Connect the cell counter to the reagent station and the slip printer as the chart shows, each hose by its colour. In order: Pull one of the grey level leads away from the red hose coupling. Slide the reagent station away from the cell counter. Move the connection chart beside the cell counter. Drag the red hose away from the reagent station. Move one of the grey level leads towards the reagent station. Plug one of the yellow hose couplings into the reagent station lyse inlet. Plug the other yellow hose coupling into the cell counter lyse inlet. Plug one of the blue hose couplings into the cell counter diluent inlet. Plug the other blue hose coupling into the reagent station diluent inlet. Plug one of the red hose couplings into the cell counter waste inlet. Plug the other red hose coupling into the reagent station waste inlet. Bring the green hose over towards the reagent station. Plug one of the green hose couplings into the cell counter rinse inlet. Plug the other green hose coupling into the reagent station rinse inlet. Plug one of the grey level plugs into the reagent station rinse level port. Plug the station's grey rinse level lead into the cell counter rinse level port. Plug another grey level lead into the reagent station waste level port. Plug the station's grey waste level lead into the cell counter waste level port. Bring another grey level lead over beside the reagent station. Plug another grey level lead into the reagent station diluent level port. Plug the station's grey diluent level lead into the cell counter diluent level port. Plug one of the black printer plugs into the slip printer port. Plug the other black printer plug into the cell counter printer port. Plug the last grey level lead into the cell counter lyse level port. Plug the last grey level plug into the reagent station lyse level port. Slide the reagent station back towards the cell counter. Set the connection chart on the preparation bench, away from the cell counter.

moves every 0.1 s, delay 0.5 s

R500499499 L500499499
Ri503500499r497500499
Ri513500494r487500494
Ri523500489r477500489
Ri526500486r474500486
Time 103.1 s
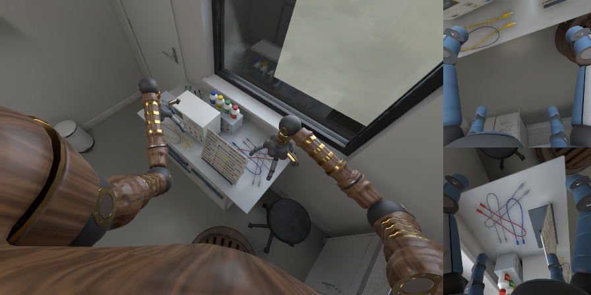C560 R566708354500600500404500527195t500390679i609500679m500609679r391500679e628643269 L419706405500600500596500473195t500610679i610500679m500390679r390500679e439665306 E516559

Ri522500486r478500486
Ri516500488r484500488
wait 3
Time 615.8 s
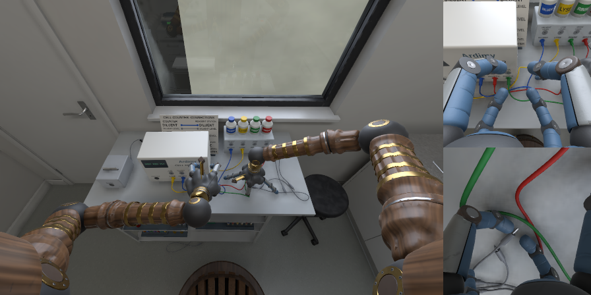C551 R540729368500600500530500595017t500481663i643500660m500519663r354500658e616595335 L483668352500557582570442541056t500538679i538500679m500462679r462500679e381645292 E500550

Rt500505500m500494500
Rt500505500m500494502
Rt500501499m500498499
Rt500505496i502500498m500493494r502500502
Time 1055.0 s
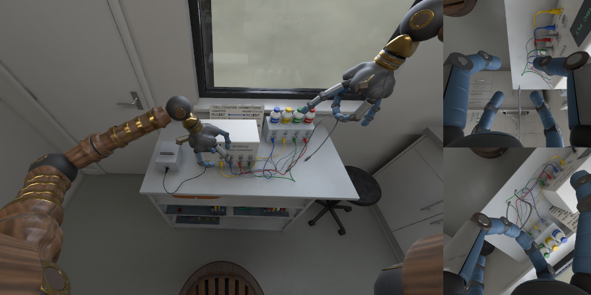C551 R597600367479598501502500600000t500493664i616500677m500510664r384500677e662531274 L497655366546589499439533572080t500550679i550500679m500450679r451500679e375614317 E500550

hold
hold
hold
hold
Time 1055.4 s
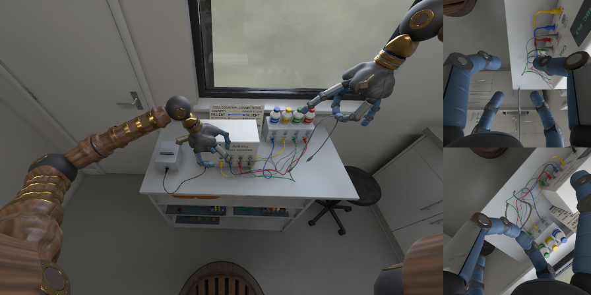C551 R597600367479598501502500600000t500493664i616500677m500510664r384500677e662531274 L497655366546589499439533572080t500550679i550500679m500450679r451500679e375614317 E500550

hold
hold
hold
hold
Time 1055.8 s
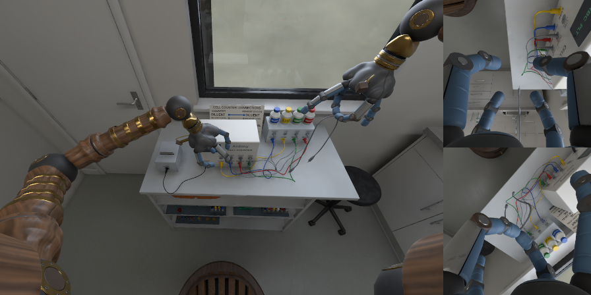C551 R597600367479598501502500600000t500493664i616500677m500510664r384500677e662531274 L497655366546589499439533572080t500550679i550500679m500450679r451500679e375614317 E500550

hold
hold
hold
hold
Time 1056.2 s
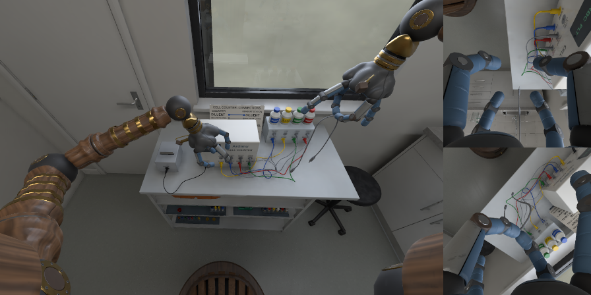C551 R597600367479598501502500600000t500493664i616500677m500510664r384500677e662531274 L497655366546589499439533572080t500550679i550500679m500450679r451500679e375614317 E500550

hold
hold
hold
hold
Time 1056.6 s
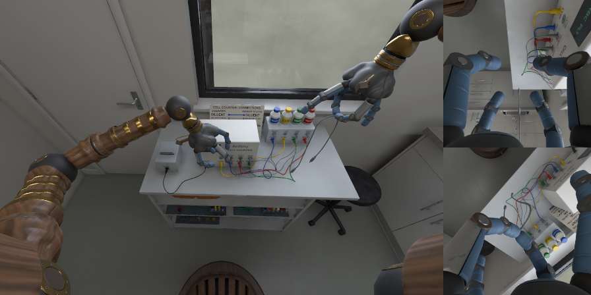C551 R597600367479598501502500600000t500493664i616500677m500510664r384500677e662531274 L497655366546589499439533572080t500550679i550500679m500450679r451500679e375614317 E500550

hold
hold
hold
hold
